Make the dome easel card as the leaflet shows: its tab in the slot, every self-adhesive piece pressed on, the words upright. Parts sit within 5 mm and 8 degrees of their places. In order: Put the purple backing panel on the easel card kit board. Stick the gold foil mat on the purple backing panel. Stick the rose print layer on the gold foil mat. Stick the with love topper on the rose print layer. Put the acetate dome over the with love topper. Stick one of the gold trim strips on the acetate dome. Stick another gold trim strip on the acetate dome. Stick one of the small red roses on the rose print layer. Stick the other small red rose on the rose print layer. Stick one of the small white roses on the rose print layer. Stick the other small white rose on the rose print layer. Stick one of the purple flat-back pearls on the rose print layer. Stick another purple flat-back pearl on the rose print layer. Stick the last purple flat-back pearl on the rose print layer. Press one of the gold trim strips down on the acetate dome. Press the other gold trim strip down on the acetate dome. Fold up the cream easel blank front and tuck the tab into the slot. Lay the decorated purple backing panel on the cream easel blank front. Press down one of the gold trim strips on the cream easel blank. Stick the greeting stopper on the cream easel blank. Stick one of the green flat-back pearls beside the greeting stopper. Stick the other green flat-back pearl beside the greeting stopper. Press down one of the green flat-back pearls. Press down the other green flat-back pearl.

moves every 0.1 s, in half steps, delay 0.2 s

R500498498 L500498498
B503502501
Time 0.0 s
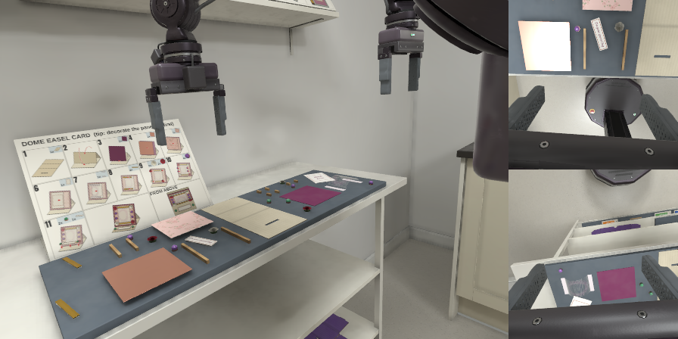C513 R581505429500600500420500439110e655427412 L468517389500600500579500561110e481436315

B510505502
B519511504
R494502501 B528516505
L492506500 B535520507
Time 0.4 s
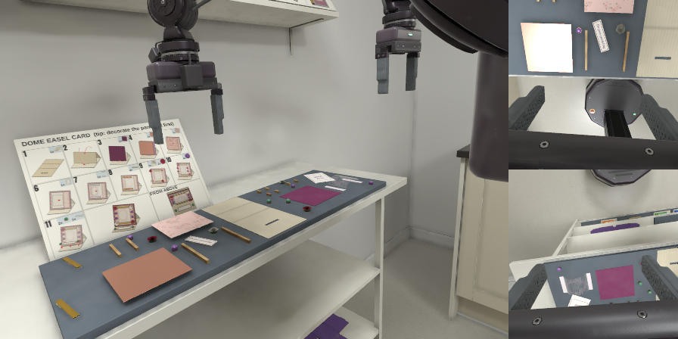C513 R579504430500600500421499439110e653427413 L466516389500600500579500561110e480436316

B540523508
B543524509
B544524509
B541524508
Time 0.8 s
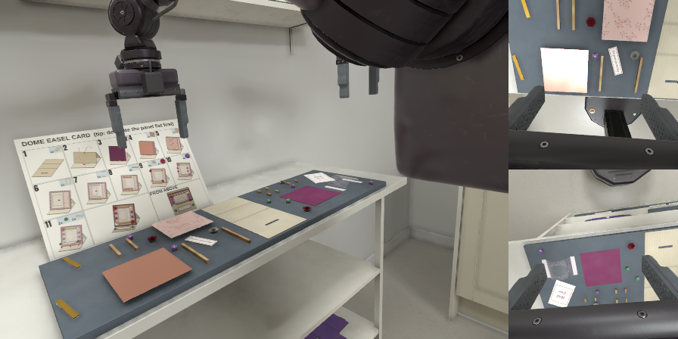C513 R557505437500600499422500437110e635427421 L446517394500600500578500563110e464436320

B537522507
B532518506
B525513505
B516509504
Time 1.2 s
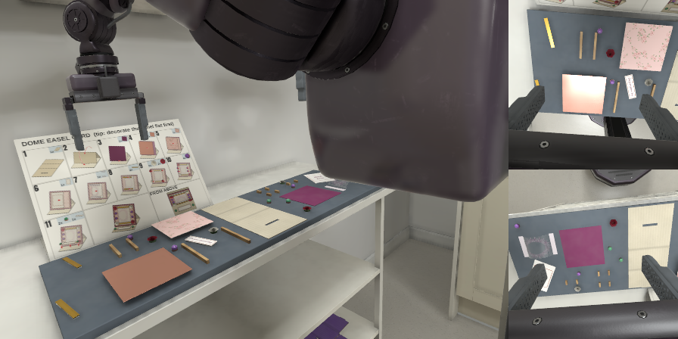C513 R535505444500600500424500435110e613427430 L425517398500600500576500565110e444436324

hold
hold
hold
hold
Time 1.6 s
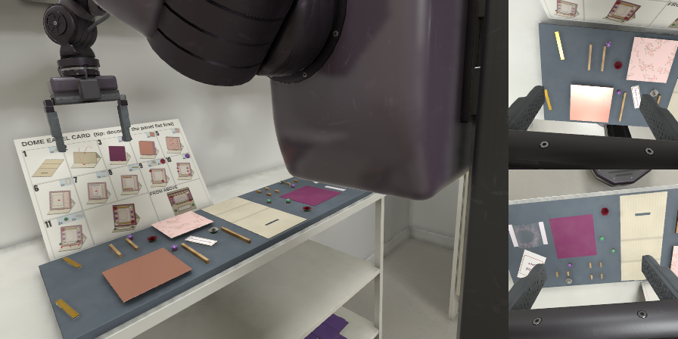C513 R528505446500600500424500435110e604427434 L418517399501600500576500565110e436435326

hold
hold
L496502499
hold
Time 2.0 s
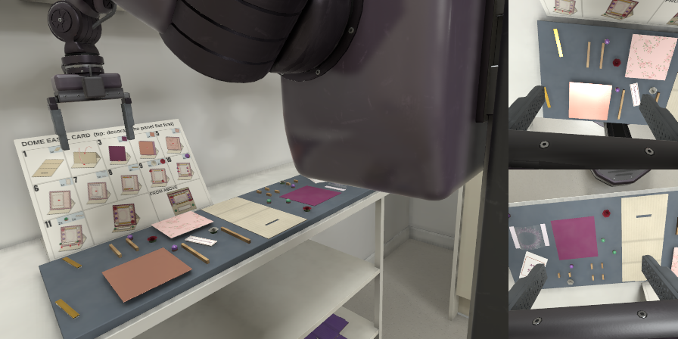C513 R529505446500600500424500435110e604427434 L419516399500600500576500565110e436436326

hold
hold
hold
R500492500e493490503 L500492500e500494508
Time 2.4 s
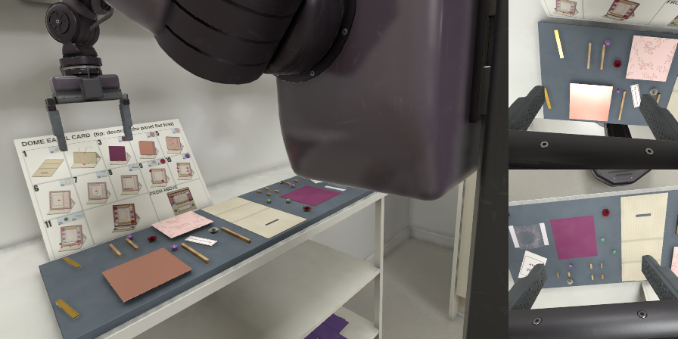C513 R529505446500600500424500435110e604427434 L419517399500600500576500565110e436436326

R500476500e493474503 L500476500e500478508
R500460498e494460501 L500460498e501462506
R503450497e494454499 L503450497e503456507
R503446497e495454497 L503446495e503456507
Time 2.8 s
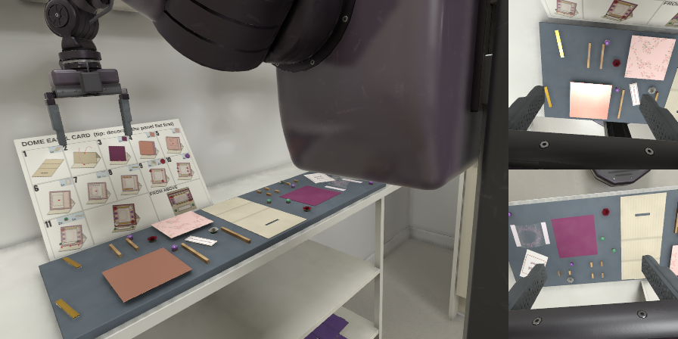C513 R529501446500600499424500435110e604424434 L419513399500600500576500565110e436433326

R503452497e494456501 L503452497e503460507
R500462498e493460503 L500462498e500462508
R500474498e492464507 L500474500e496468507
Re492480507 Le496484507
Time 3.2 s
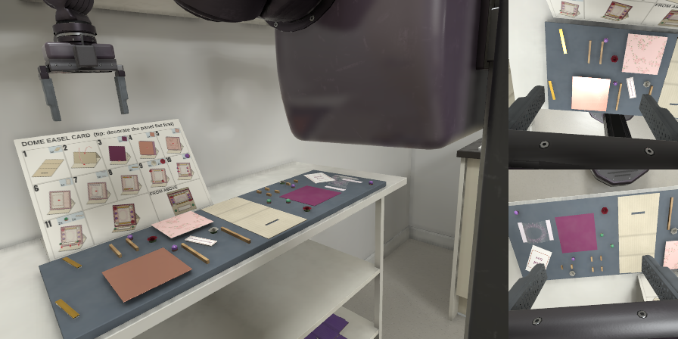C513 R529490446500600500424500435110e604414433 L419502399500600500576500565110e437423326

hold
hold
L503496497
hold
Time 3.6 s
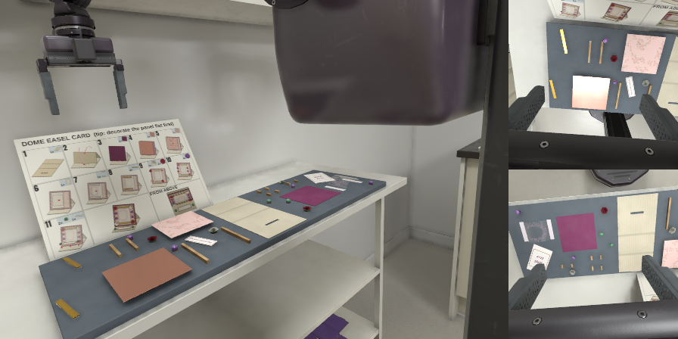C513 R529488446500600499424500435110e604410434 L419500399500600500576500565110e436419326

hold
R502498500
R505498505
R510496510502502502500
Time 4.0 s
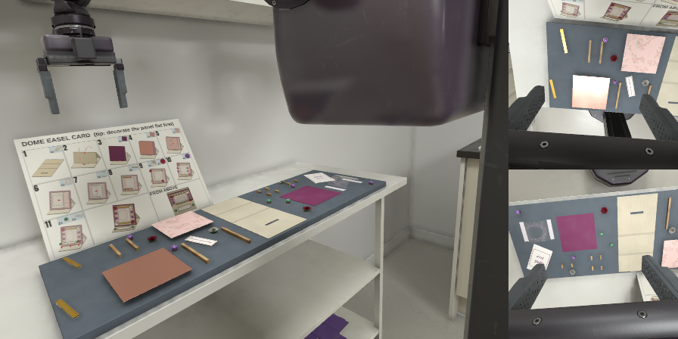C513 R529488446500600500424500435110e604410434 L419500399500600500576500565110e436419326

R513496515501504504500
R518496520501504506500e518504494
R523496525501504506500e524504491
R527496528503504507500e528508494
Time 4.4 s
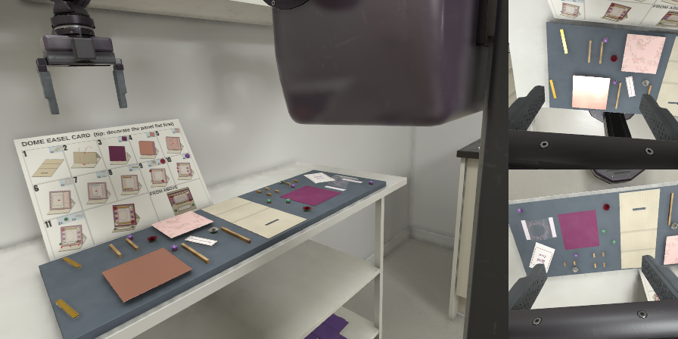C513 R531488449498600500423498436110e606411434 L419500399500600500576500565110e436419326

R530498533502506509500e532514494
R534500534502506509500e536518493
R538504535502504511500e539522492
R540508535499504512500e540526492
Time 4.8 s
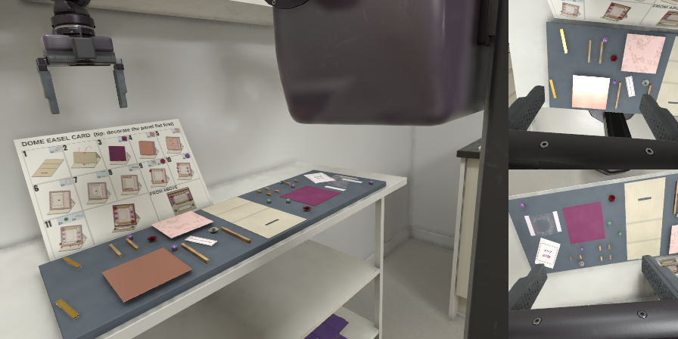C513 R537487456491600501421494439110e614413432 L419500399500600500576500565110e436419326

R540512531499504512500e540530494
R539516529499502512500e540534494
R535524526499500514500e538540496
R530530521497500514500e537546500
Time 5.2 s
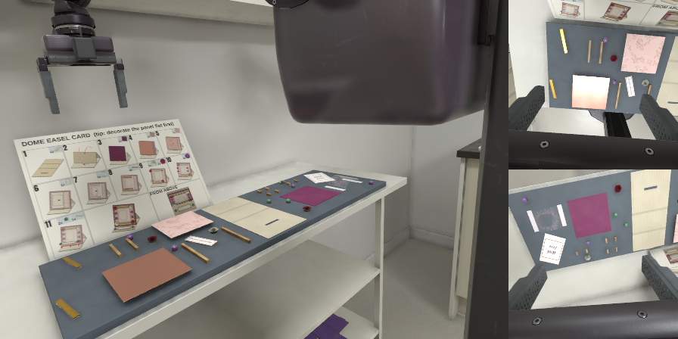C513 R545490464482598501420486441110e624420430 L419500399500600500576500565110e436419326

R525536516497498514500e532552503
R518542510497494514500e530556504
R509548504497490516500e523562509
R499554496497486516500e518564512
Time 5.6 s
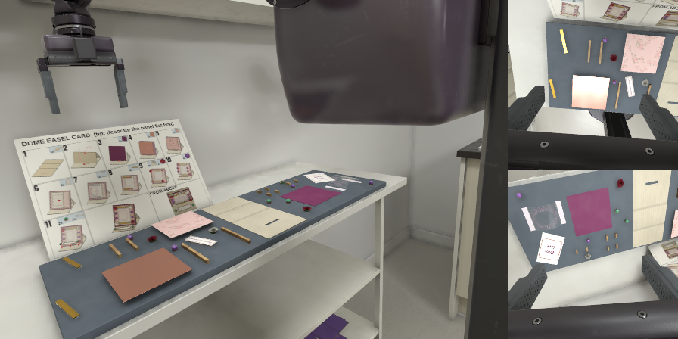C513 R551498469471596498423476440110e634432429 L419500399500600500576500565110e436419326

R488558487495482513500e510564519
R477558481496480511500e500568527
R467558475498478512500e492568529
R456556468499472512500e485570534
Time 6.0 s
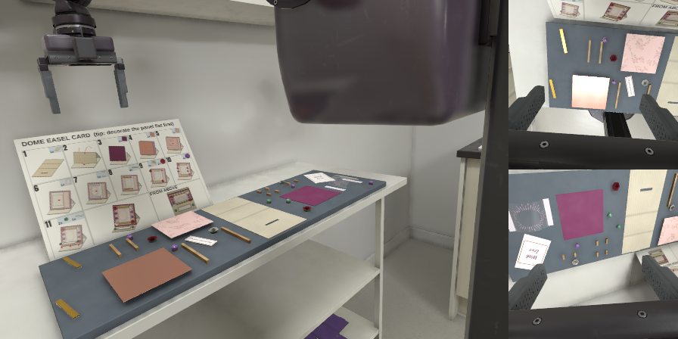C513 R550510469461592491435465433110e639446431 L419500399500600500576500565110e436419326

R449554463502468511500e475568540
R445550460502466509500e467562538
R442548455502464509500e461550541 Le501500506
R443544451505462507500e454542541
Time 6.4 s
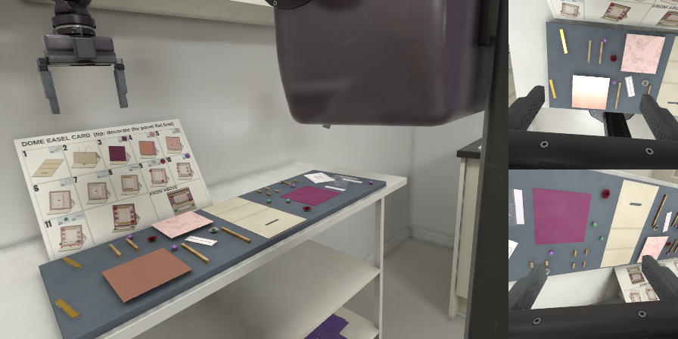C513 R539523462456588481455460420110e636460437 L419500399500600500576500565110e436419326

R441540449509458504500e446536544
R448540448512458502500e444524541
R455534454514458501500e440512541
R462532457515460499500e439504538
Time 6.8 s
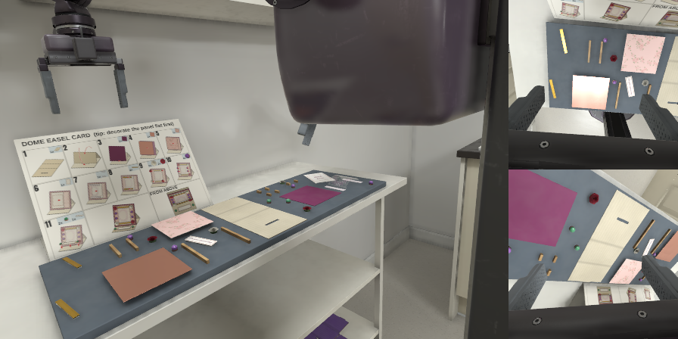C513 R527533452460587472482463409110e627469446 L419500399500600500576500565110e436419326

R471530463515460497500e440496534
R478528469517460495500e440488530
R485526476519462496500e443484527
R491524484520464494500e444478525
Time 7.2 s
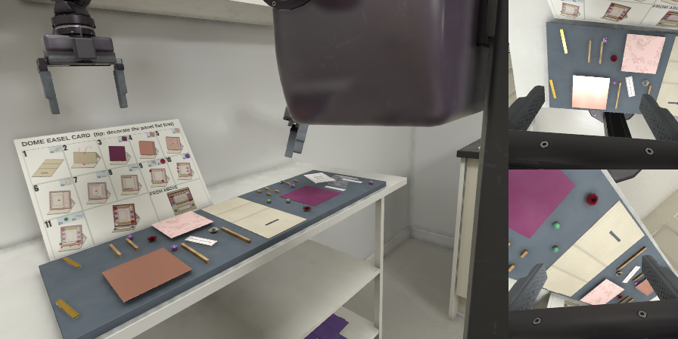C513 R519540444470591471513474404110e614469454 L419500399500600500576500565110e436419326

R498522491520466492500e447474519
R502518498520468492500e452474514
R507516504518470492500e457472511
R510514510519474490500e455472509
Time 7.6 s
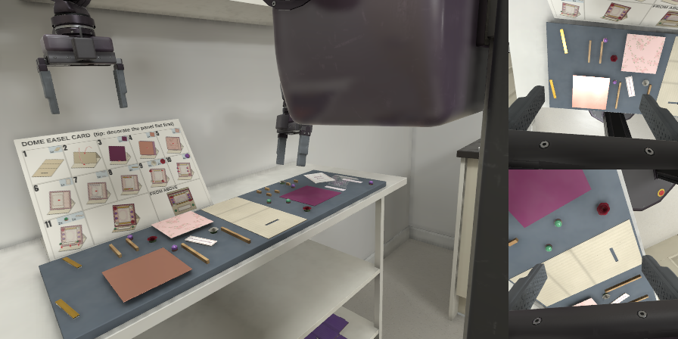C513 R517546441482596479538487409110e603465458 L419500399500600500576500565110e436419326

R511510515518478492500e462470506
R511508515516480491500e466470505
R511506515514482491500e469474504
R513504515512484492500e475478501
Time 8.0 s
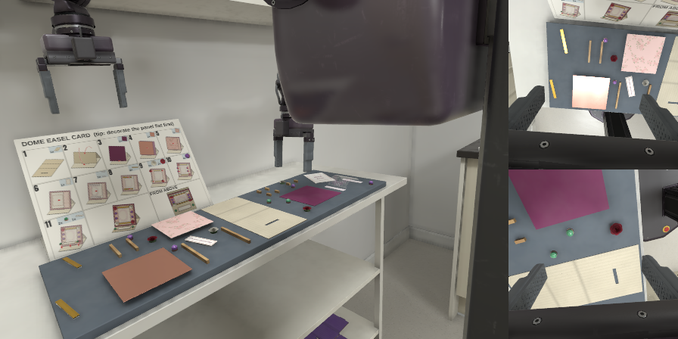C513 R519549444492599489555495416110e595458460 L419499399500600500576500565110e436418326

R511500515509488494500e480478500
R508500512509490496500e482484500
R507500508507494497500e487492501
R505498503e490496500
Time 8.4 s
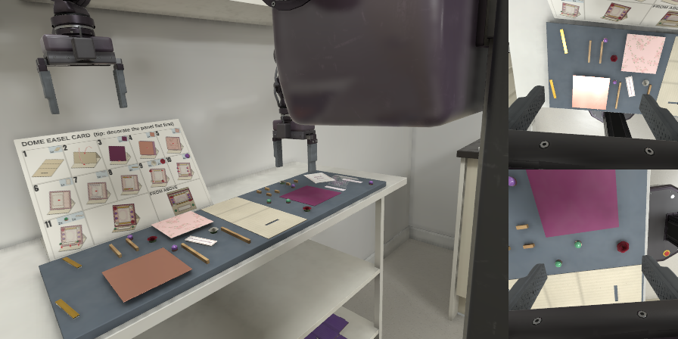C513 R521550448499600497564499423110e590453461 L419500399500600500576500565110e436419326

R504500501502498498500
hold
R501498496500500500500
hold
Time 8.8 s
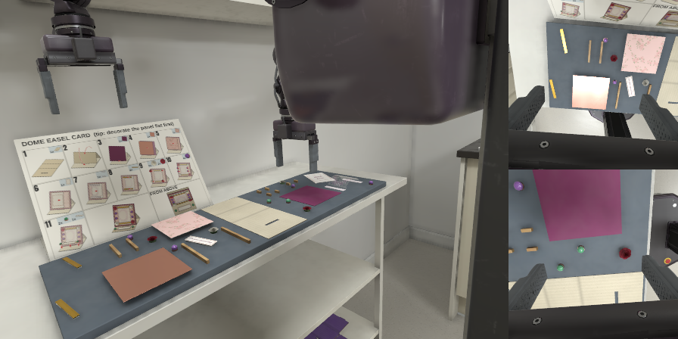C513 R522550449500600500566500425110e589451461 L419500399500600500576500565110e436418326

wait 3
R503498497
hold
hold
L515526495500520500460
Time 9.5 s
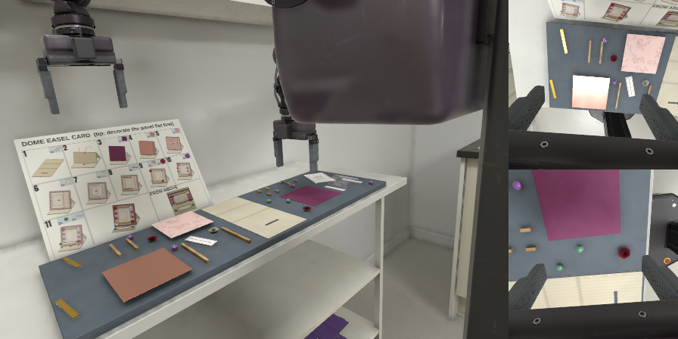C513 R522550449500600500565500424110e589451461 L419500399500600500576500565110e436418326

L530558492500544500460
L543584491500560500460
R500498498 L549598490500572500500e478540510
L553604491500576500460e469558512
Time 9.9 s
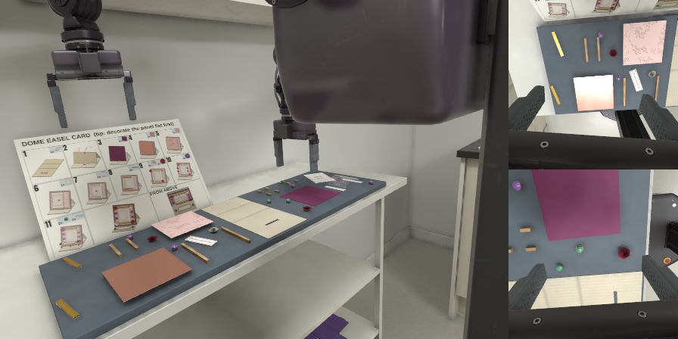C513 R522550449500600500565500424110e589451461 L423509398500600500588500547108e435420325

L555604491502576500460e468568516
L553604491502576500460e475564523
L553604489500578500460e480564528
L553604489500578500472e488558536
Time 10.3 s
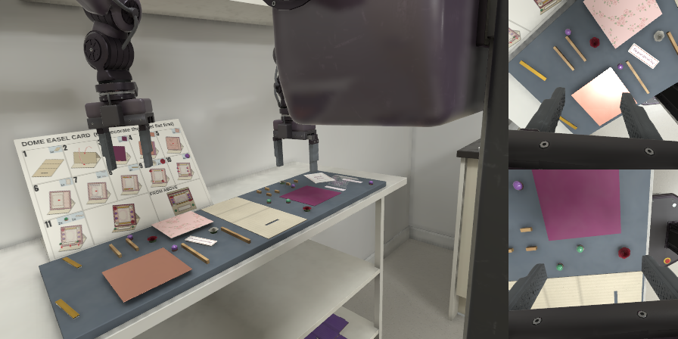C513 R522550449500600500565500424110e589451461 L435532397500600500600500490057e429432327

L553600491500576500500e496548540
L545584491500564500500e497548534
L534566493502548500500e497546524
L520536494502526498500
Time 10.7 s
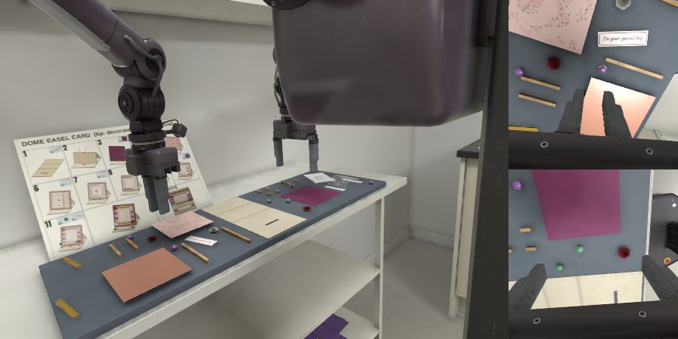C513 R522550449500600500565500424110e589451461 L446555395500600499577500437021e426444335

L505508495500508500500
hold
L500498498500500500500
hold
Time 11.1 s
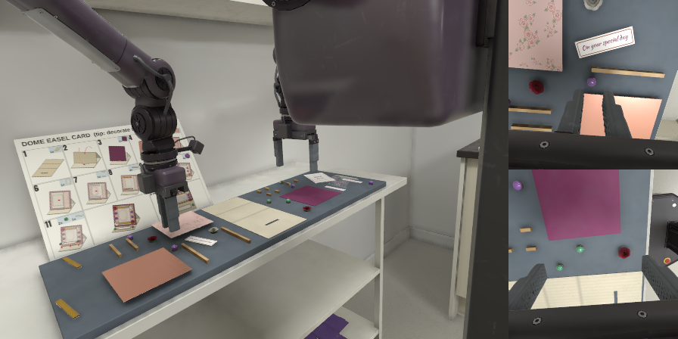C513 R522550449500600500565500424110e589451461 L450562394500600500565500424021e425450338

L500502498
L500520500
L500540500
L500548500e499540514
L500544500e495548503
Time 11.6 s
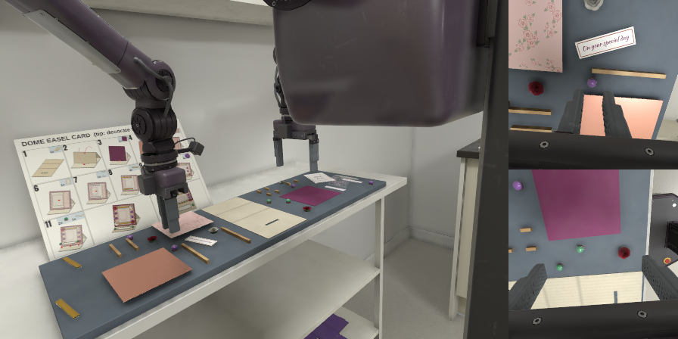C513 R522550449500600500565500424110e589452461 L450564394500600500565500424021e425451339

L500528500e496536499
L500512498e498520500
Le498512498
L500500498
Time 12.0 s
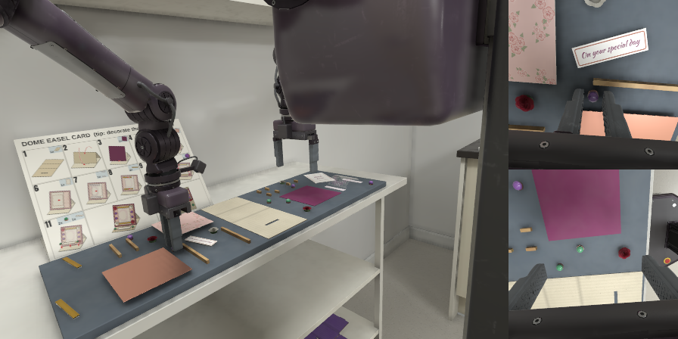C513 R522550449500600500565500424110e589451461 L449573395500600500565500424021e425460340

hold
L500498498502500500488
hold
L500498498500500500500
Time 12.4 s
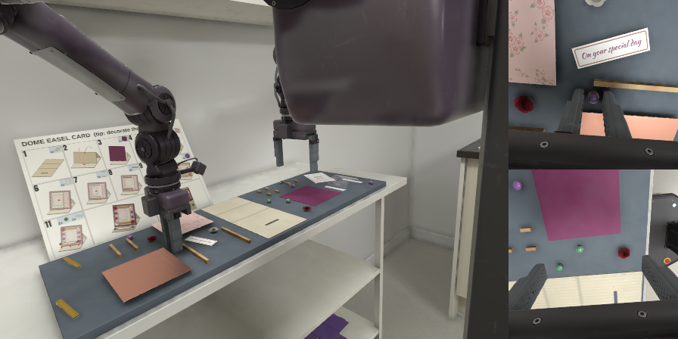C513 R522550449500600500565500424110e589451461 L449574395500600500565500424021e425461339

hold
hold
hold
L500496498
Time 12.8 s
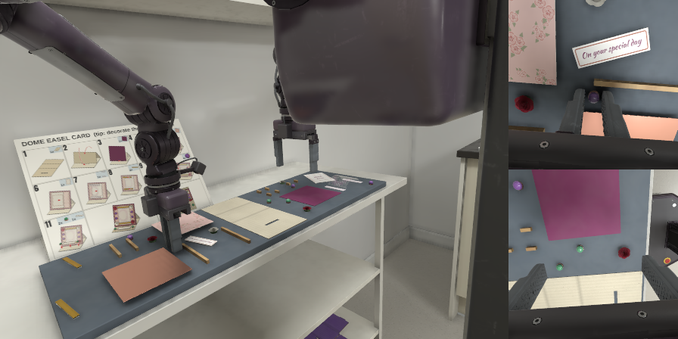C513 R522550449500600500565500424110e589451461 L449574395500600500565500424012e425461339

L501476496
L496454499
L474448507
L450452514
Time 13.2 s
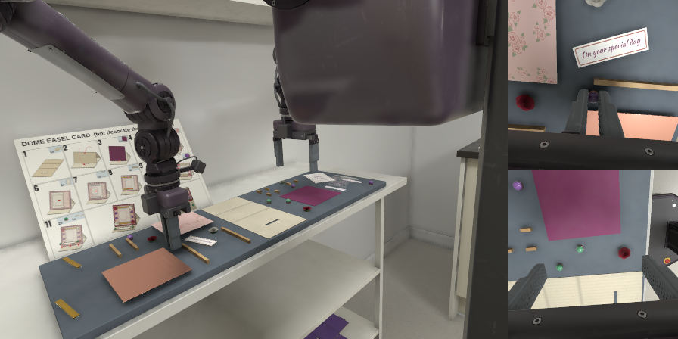C513 R522550449500600500565500424110e589451461 L449571395500600500565500424011e424460338

L441472516e503480503
L448490514
L470498508
hold
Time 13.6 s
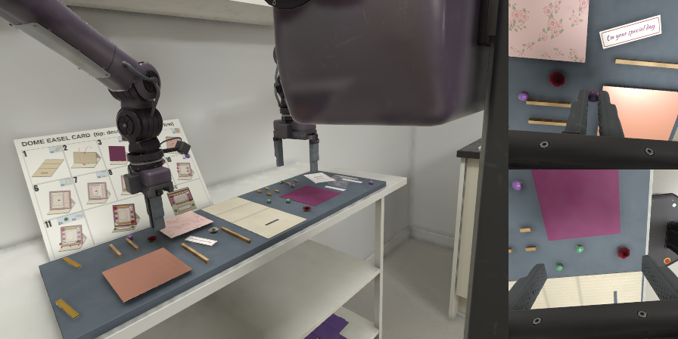C513 R522550449500600500565500424110e589451461 L440562398500600500565500424011e424455336

hold
hold
hold
hold
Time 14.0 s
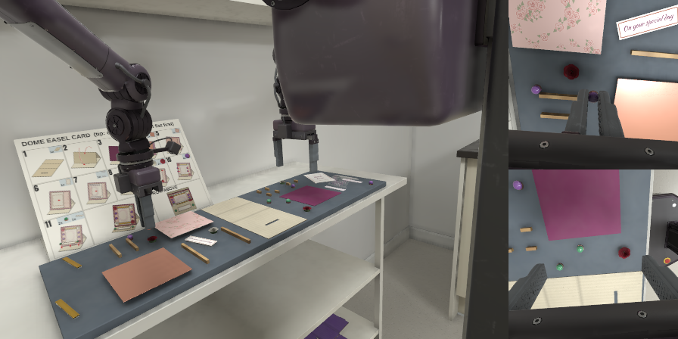C513 R522550449500600500565500424110e589451461 L436562399500600500565500424011e424454336

hold
L501500496
hold
L503498497
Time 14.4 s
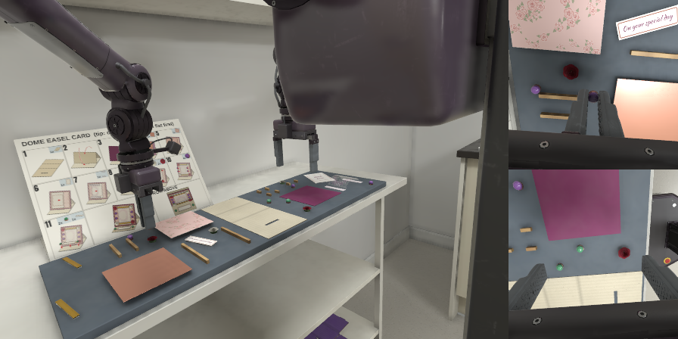C513 R522550449500600500565500424110e589451461 L436562399500600500565500424011e424454336

hold
hold
L500520498500500500496
L500542500500500500509
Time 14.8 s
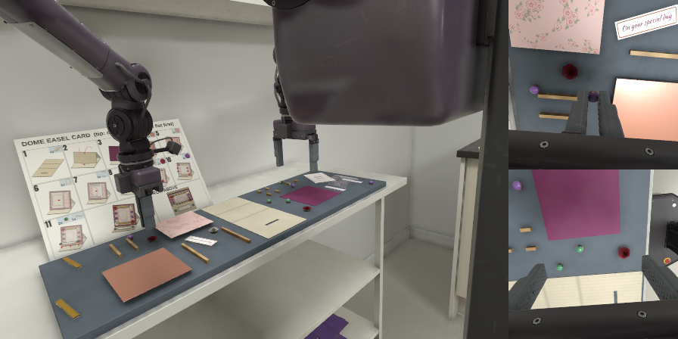C513 R522550449500600500565500424110e589451461 L436562399500600500565500424011e424454336

L500548500
L500542498
L503526497
L503510497500500500510
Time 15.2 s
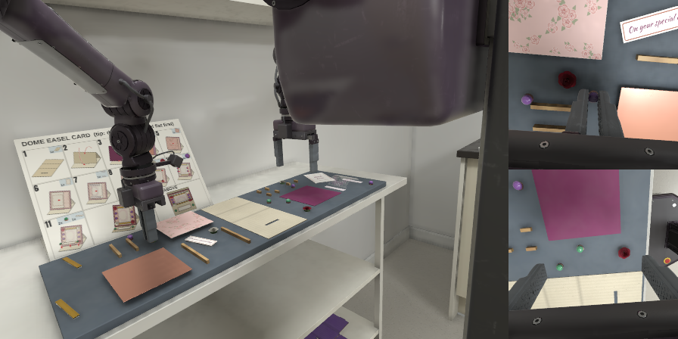C513 R522550449500600500565500424110e589451461 L436571399500600500565500424011e424459338

L500500498500500500507
hold
hold
hold
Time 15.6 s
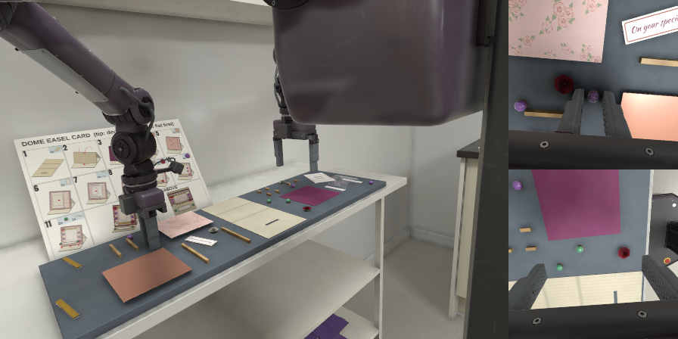C513 R522550449500600500565500424110e589451461 L436573399500600500565500424021e425461339

L502500498500500500496
hold
L500498498
hold
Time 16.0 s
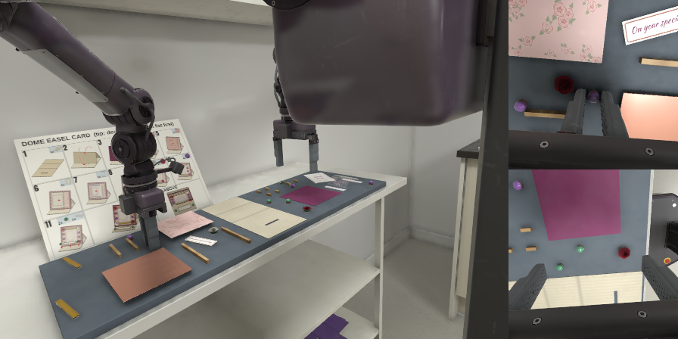C513 R522550449500600500565500424110e589451461 L436573399500600500565500424017e425461339

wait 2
L502470498
L510444502502500500510
L544444515e507472514
L581460532e521480547
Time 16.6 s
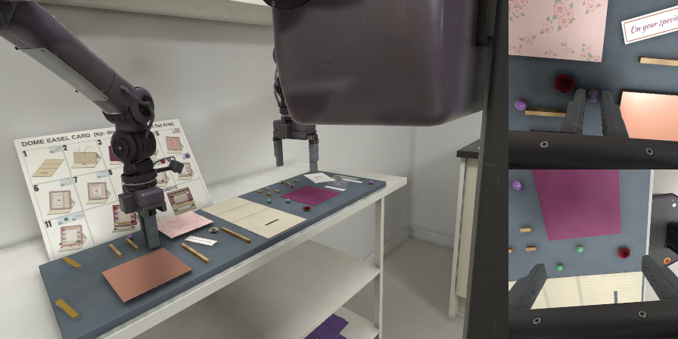C513 R522550449500600500565500424110e589451461 L436571399500600500565500424017e424460338

L603480544
L610494548
L596500541
L571500529
